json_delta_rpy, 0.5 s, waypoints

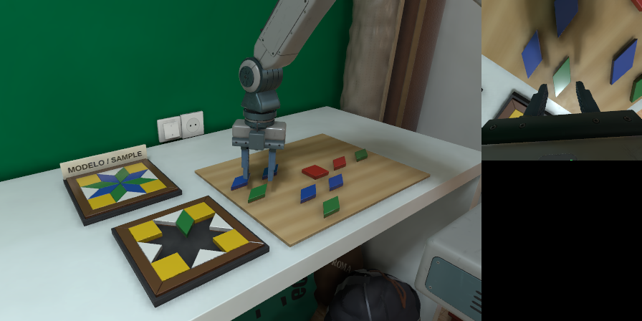R 555 192 66, 0 0 -100, -71 -70 0, 45. Base. Camera 13 617 418, 75 -52 -42, -57 -82 0

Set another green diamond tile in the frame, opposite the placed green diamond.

{"arm": {"position": {"x": 0.5, "y": -1.6, "z": -31.7}, "rotation": {"roll": -0.1, "pitch": 0.0, "yaw": 0.7}}}
